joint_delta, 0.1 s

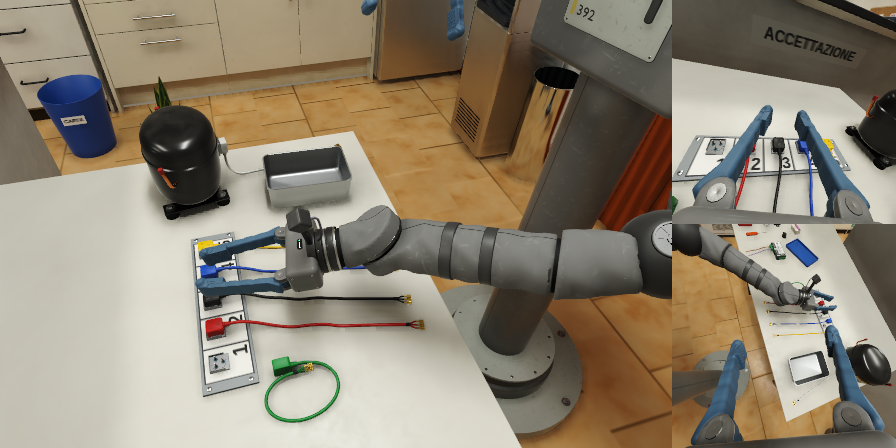R joints 75 51 -46 141 -128 100 -21, 419 -92 354, 44 52 -73, 89 -34 30, 124. L joints 58 19 -82 68 -19 -31 -72, 798 12 92, 90 -38 -21, -37 -93 8, 36. Camera 828 480 623, -31 -63 -71, -90 44 1

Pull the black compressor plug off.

R499501501500501499500500 L570454414471778398401500
